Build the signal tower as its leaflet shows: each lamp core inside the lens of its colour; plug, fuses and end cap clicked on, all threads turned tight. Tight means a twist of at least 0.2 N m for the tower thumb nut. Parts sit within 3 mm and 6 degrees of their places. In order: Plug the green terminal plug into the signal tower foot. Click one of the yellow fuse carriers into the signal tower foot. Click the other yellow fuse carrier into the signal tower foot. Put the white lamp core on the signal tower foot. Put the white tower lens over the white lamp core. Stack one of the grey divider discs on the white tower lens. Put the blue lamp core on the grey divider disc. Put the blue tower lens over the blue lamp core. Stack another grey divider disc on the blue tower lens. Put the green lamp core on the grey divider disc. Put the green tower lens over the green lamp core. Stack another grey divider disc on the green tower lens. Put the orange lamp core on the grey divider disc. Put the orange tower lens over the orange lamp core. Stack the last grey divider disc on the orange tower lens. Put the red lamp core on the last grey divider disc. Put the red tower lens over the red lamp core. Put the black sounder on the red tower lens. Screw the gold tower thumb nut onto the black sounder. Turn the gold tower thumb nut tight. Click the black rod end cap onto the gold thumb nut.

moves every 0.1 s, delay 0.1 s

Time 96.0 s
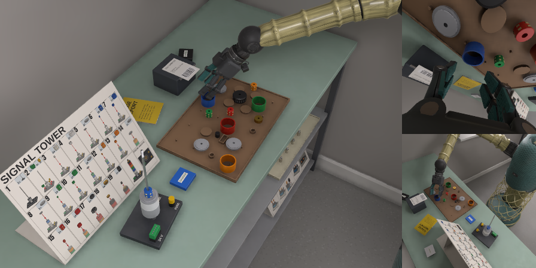C548 R505758547440580497504500400062e653674544

R499507501
R499514501
R499519500
R500519500
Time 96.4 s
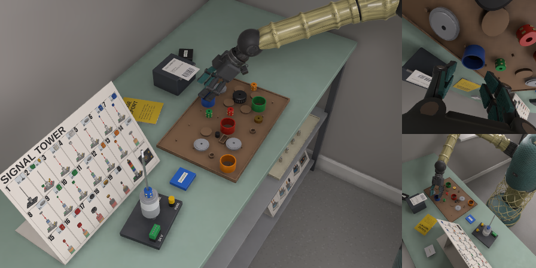C548 R504764547440580497504500400062e652676544

R500515500e497507502
R500510499e498506502
R500505499
hold
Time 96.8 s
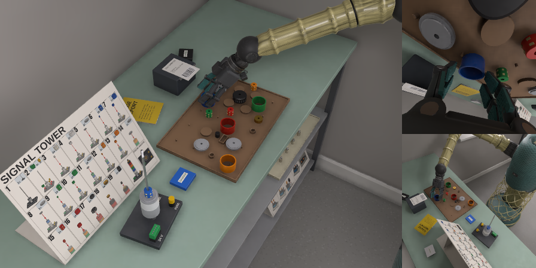C548 R504769547440580497504500400062e651678545

hold
R500499500500500500477
hold
hold
R500500499
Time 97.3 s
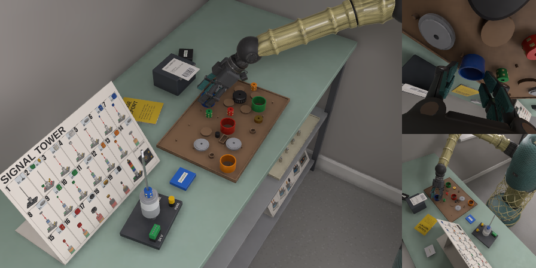C548 R504769547440580497504500400049e651679545

hold
hold
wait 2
R500490499
R500480499
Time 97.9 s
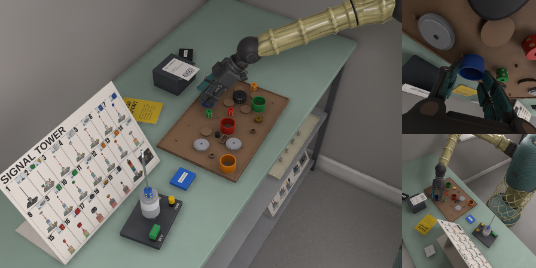C548 R504767547440580497504500400049e651678545

R499468497
R498463494500501499500e504485495
R494464483500503499500e498478490
R490470471500504500500
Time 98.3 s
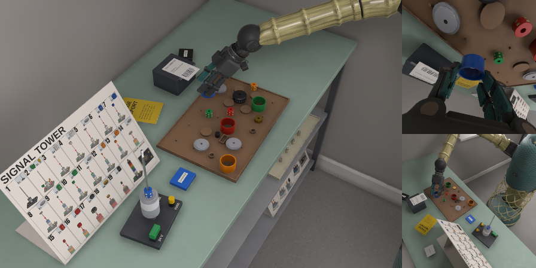C548 R503753544440580498502499400049e652671542

R486473461500505500500
R485473456500506500500
R484472454501507500500e479461468
R485473453500507499500e478463466
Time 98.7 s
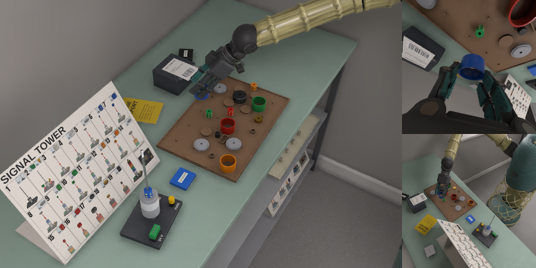C548 R497741526440580504493500400049e644654530

R485474454500507499500e478464463
R484473454500506500500
R484473454500506500500
R484473454500507500500e480471460
